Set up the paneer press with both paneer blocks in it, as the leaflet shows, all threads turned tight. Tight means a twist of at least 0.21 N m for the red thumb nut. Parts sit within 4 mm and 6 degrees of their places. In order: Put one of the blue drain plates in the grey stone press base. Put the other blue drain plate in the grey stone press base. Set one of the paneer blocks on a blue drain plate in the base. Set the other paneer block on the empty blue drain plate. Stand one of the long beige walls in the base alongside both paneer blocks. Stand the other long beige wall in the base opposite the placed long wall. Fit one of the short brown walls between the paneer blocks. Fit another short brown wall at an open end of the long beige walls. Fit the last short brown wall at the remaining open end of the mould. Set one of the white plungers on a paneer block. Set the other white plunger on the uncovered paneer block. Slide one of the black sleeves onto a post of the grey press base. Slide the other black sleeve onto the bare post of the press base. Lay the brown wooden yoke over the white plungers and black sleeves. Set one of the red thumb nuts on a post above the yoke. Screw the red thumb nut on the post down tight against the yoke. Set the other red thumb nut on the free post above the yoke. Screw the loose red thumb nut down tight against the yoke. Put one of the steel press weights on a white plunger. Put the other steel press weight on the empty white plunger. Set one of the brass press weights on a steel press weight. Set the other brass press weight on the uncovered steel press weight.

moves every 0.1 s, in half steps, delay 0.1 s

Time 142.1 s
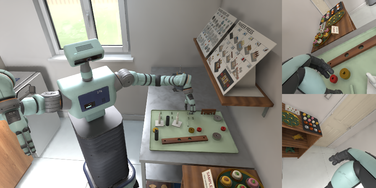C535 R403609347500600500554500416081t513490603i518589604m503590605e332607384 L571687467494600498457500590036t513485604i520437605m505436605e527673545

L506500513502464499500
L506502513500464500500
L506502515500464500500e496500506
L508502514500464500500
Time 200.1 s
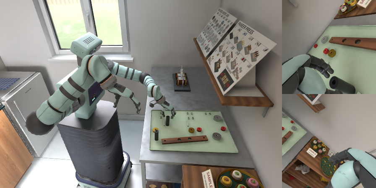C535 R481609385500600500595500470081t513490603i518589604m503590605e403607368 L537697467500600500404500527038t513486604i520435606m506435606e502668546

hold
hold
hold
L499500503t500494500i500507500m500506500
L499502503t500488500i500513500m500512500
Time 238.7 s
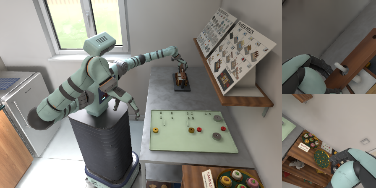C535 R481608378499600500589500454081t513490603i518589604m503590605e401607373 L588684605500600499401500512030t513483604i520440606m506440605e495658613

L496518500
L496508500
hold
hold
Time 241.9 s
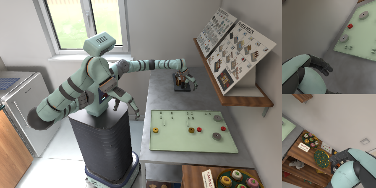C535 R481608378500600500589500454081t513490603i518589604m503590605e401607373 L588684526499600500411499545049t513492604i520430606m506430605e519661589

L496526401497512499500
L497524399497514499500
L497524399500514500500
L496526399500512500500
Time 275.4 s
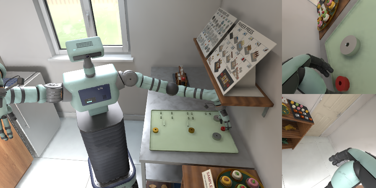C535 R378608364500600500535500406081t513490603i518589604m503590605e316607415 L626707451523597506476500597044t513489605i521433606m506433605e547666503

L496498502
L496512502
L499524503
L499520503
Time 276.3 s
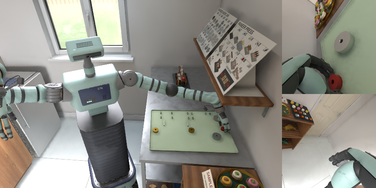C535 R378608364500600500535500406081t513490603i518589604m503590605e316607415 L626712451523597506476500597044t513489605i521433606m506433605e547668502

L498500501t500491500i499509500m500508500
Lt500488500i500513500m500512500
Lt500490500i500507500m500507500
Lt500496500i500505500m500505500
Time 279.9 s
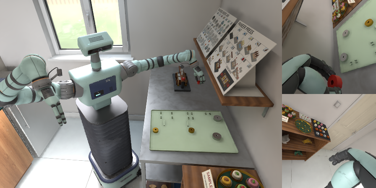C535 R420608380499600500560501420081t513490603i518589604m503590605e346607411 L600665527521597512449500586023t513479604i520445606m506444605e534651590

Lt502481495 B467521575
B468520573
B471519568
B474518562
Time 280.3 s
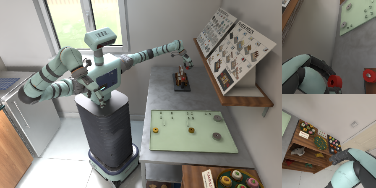C535 R451608402499600500577501436081t513490603i518589604m503590605e372607415 L591665587518597517430500572023t513479604i520445606m506444605e512651632

B477516554
Lt502483495 B481513545
B485510535
B490507524
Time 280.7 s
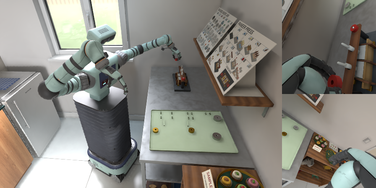C535 R469608422499600500587500450081t513490603i518589604m503590605e389607421 L576665628514597519419500559023t513479605i520445606m506444605e491651660

B495504512
hold
hold
hold
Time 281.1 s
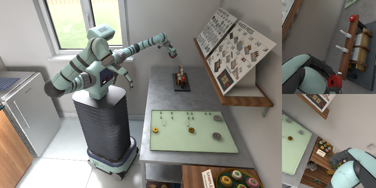C535 R474608428500600500589500454081t513490603i518589604m503590605e394607424 L571664639514597520417500555023t513479605i520445606m506444605e484651666

hold
hold
L511498500
L531502495
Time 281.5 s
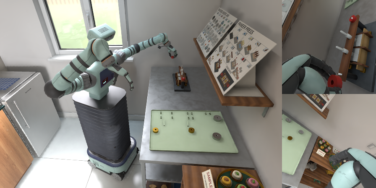C535 R474608428500600500589500454081t513490603i518589604m503590605e394607423 L571664638514597520417500555023t513479605i520445606m506444605e484651666

L549520492500498500500
L559538490
L557546490499498498500t502482495
L551546491499496498500
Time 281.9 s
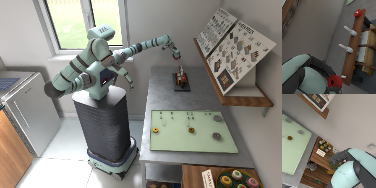C535 R474608428499600500589500454081t513490603i518589604m503590605e394607424 L581670637513597520416500554023t513479605i520445606m506444605e491649662

L536540493
L522530495
L509514496
hold
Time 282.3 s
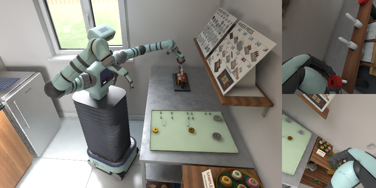C535 R474608428499600500589500454081t513490603i518589604m503590605e394607424 L590679635512597520415500553023t513479605i520445606m506444605e497653657

hold
hold
hold
L497498499499500498500
L499500498497500497500
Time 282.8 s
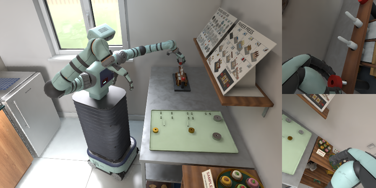C535 R474608428500600500589500454081t513490603i518589604m503590605e394607424 L591680635513597520415500553023t513479605i520445606m506444605e498653657

L499500498
L497500499
L497506499
L497512499
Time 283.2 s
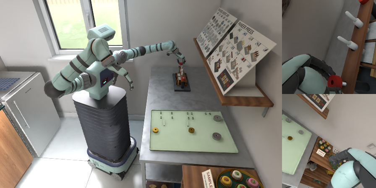C535 R474608428499600500589500454081t513490603i518589604m503590605e394607424 L591681635514597519415502553023t513479605i520445606m506444605e497654657

L496508500
hold
hold
hold
hold
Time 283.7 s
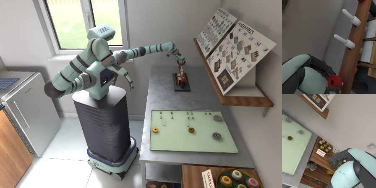C535 R474608428499600500589500454081t513490603i518589604m503590605e394607424 L591683635514597519415502553023t513479605i520445606m506444605e497656657

hold
L496496502
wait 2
L496506502
L496514502500504500500
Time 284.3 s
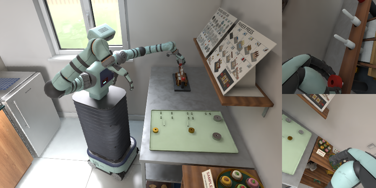C535 R474608428499600500589500454081t513490603i518589604m503590605e394607424 L591683635514597519415502553023t513479605i520445606m506444605e497656657

L496510502500516500500
L496502502500530500500
L496498502500536500500t501482495i498511497
L496496502500536500500m499509497
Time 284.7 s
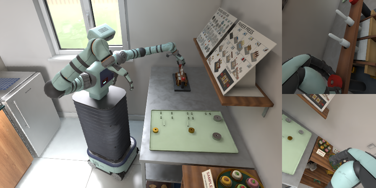C535 R474608427499600500589500454081t513490603i518589604m503590605e394607424 L591685635516597517422502563023t514479604i520444606m506443605e497658656

L496494502500536500500
L496496502499534498500
L496496500499520498500
hold
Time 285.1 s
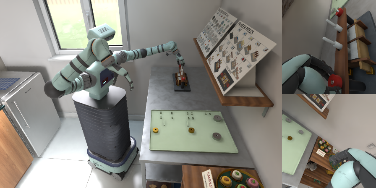C535 R474608428500600500589500454081t513490603i518589604m503590605e394607424 L591685635520597511442503581023t514479605i520444606m505443605e500659654

hold
Lt500484495m500508497
Lt500488497i499508498m500506498
Lt500496499i500503499m500502499
L496496502t500501500i500499500m500499500
Lt500501500i500499500m500499500
Lt500502500i500498500m500498500
Lt500502500i500498500m500498500
Lt500505500i499493500m500495500
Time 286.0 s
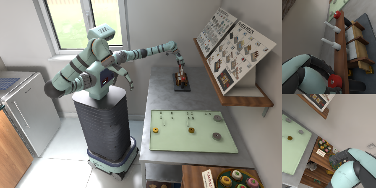C535 R474608428500600500589500454081t513490603i518589604m503590605e394607424 L591685635521597511444503583028t514481605i520441606m505441606e500659653

Lt499510500i499489499m500490499
Lt499514500i500486499m500486499
Lt499513500i500487499m500487500
Li500492500
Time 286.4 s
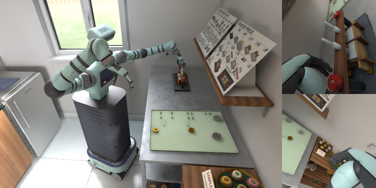C535 R474608428499600500589500454081t513490603i518589604m503590605e394607424 L591685635521597511444503583051t513492605i520428605m505429605e500659653

Lm500496500
hold
hold
L497496499501500502500
L498498501494500511500
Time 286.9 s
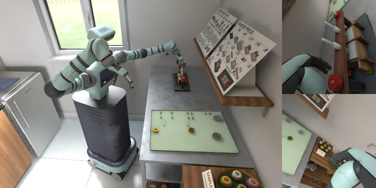C535 R474608428499600500589500454081t513490603i518589604m503590605e394607424 L591685635520597511444503583063t512499605i520423606m505423605e500659653

L502500504488500523500
L502502504487502525500
L501502502486500523500
L498500501491500515500
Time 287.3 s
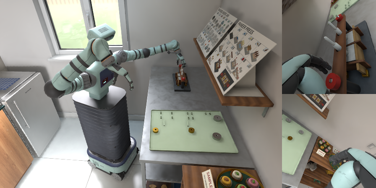C535 R474608428499600500589500454081t513490603i518589604m503590605e394607424 L591687635505600502444501583063t512499605i520423606m505423605e507657648

hold
hold
hold
L509496481
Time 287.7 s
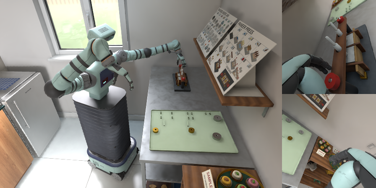C535 R474608428500600500589500454081t513490603i518589604m503590605e394607424 L591687635500600500444500583063t512499605i520423606m505423605e510655645

L522496464
L526494475
L523496492
L517496495
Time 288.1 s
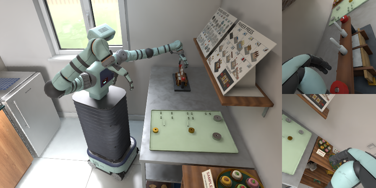C535 R474608428499600500589500454081t513490603i518589604m503590605e394607424 L596687631500600500444500583067t513502604i520423606m505423605e514654640

L517494488t500495501
R497498499 L512494482t500493501
L504494474t501491501
L497494473t503490501
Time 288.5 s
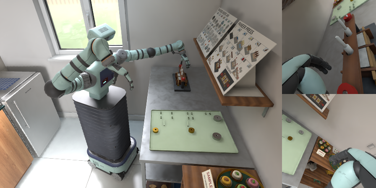C535 R474608428499600500589500454081t513490603i518589604m503590605e394607424 L599687629500600500444500583069t508504603i520423606m505423605e518650633

L488494472t508490501
L478494479t512491502
L469496489t515496502
L469498503t515503501
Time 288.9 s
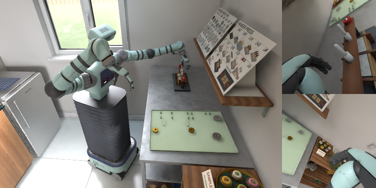C535 R474609427499600500589501454081t513490603i518589604m503590605e393607424 L598686624500600500445500584054t507489604i520423606m505423605e516654636

L471498515t510508500
L480500520t505510500
L490500522t501509499
L499498522t496505500
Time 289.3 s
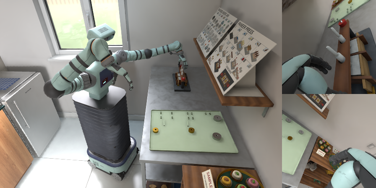C535 R473608428500600500589500454081t513490603i518589604m503590605e394607423 L593687627500600500444500583060t520495605i520423606m505423605e511656642

L506496519t494503500
L513496514t492501500
L517496508t492499500
L520496500t492497500
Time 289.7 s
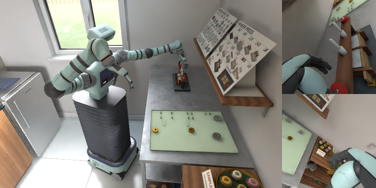C535 R474608428500600500589500454081t513490603i518589604m503590605e394607424 L595687631500600499444501583067t517502604i520423606m505423605e513654640

L520496491
L514496483t495494500
L507496477t498493500
L500494474t501493501
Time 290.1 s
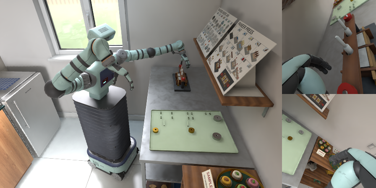C535 R474608428499600500589500454081t513490603i518589604m503590605e394607424 L599687629500600500444500583067t507503604i520423606m505423605e518650634

L491494474t505493501
L480494478t508494501
L474494485t512496501
L470496496t514502501
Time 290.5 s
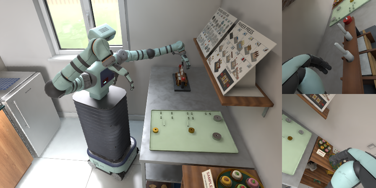C535 R474609428499600500589501454081t513490603i518589604m503590605e394607424 L598687624500600500445500584055t502491603i520423606m505423605e516654636

L468498507t515507501
L475500517t511512501
L484500524t506514500
L496500526t501512500
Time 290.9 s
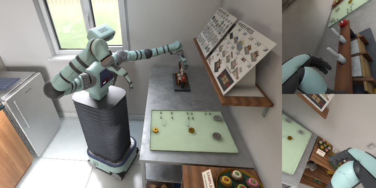C535 R473608427500600500589500454081t513490603i518589604m503590605e393607423 L593686626500600500444500583058t519493605i520423606m505423605e512657642

L503500523t498508499
L511496515t494501500
L517494508t494497500
L518496501t495496500
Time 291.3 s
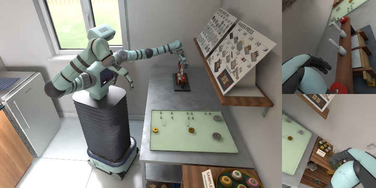C535 R474608428499600500589501454081t513490603i518589604m503590605e394607424 L595687631500600499444500583067t517502604i520423606m505423605e513655641

L517496495t495495500
L515496485t496493501
L512494477t497493501
L503494472t500492501
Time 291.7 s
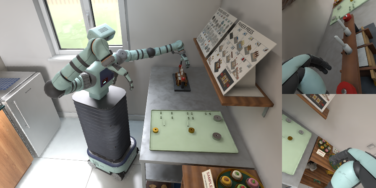C535 R474608428500600500589500454081t513490603i518589604m503590605e394607424 L599687630500600500444500583068t509503604i520423606m505423605e518651634

L494494472t504491501
L483494477t508491501
L475496483t511494502
L470496491t514499501
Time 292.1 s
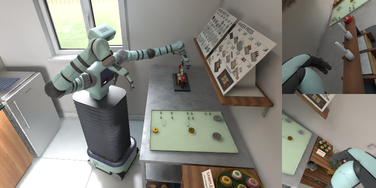C535 R474609428499600500589501454081t513490603i518589604m503590605e394607424 L598687625500600500445500584056t503491604i520423606m505423605e517653635

L469498503t515505501
L473498514t511509500
L478500520t506512500
L479500522t501512500
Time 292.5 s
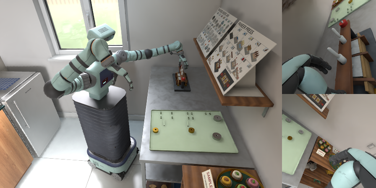C535 R473608427500600500589500454081t513490603i518589604m503590605e393607423 L593686625500600500444500583057t519492605i520423606m505423605e512657642

L479498522t495505500
L488498533t493501500
L499496542
L499496529
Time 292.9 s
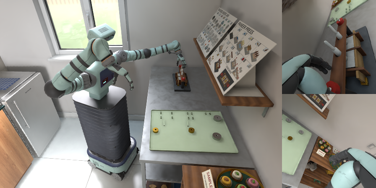C535 R474608428499600500589500454081t513490603i518589604m503590605e394607424 L591687633500600500444500583064t515499605i520423606m505423605e509657646

hold
L498496501
hold
hold
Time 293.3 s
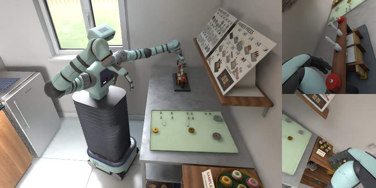C535 R474608428499600500589500454081t513490603i518589604m503590605e394607424 L591687635500600500444500583064t513499605i520423606m505423605e510655645

L509496481
L521496467
L525496476
L521496493
